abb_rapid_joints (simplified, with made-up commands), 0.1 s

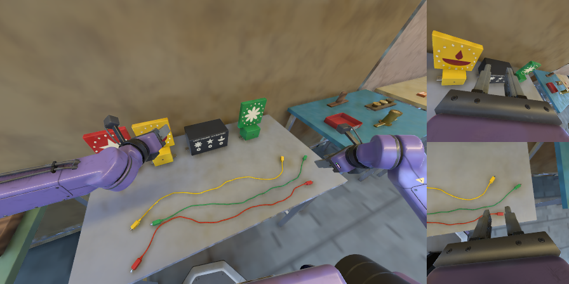R joints 131 121 72 135 40 106 -38, 388 -471 995, 53 -10 -84, 24 -94 26, 32. L joints 121 59 71 137 15 66 91, 525 100 1105, 91 -30 -29, -18 -91 38, 32. Torso joints 692. Base. Head -9 44. Camera 131 -14 1412, 71 -12 -70, -16 -99 0
T_ROB_R: MoveAbsJ [131.3,120.6,71.9,134.8,40.3,106.1,-37.8], v10, fine, tool0;
T_ROB_R: g_MoveTo 31.6;
T_ROB_L: MoveAbsJ [121.5,58.6,71.2,137.5,15.1,66.5,91.2], v10, fine, tool0;
T_ROB_L: g_MoveTo 32.2;
Set_torso [692.2];
Set_base [0.0,0.0,0.0];
Set_head [-9.4,44.1];

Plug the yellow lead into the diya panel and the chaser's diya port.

T_ROB_R: MoveAbsJ [131.9,119.8,68.8,135.0,38.0,103.7,-32.2], v150, fine, tool0;
T_ROB_L: MoveAbsJ [121.6,54.0,69.4,137.4,12.4,79.4,94.9], v200, fine, tool0;
Set_base [-0.2,0.0,0.0];
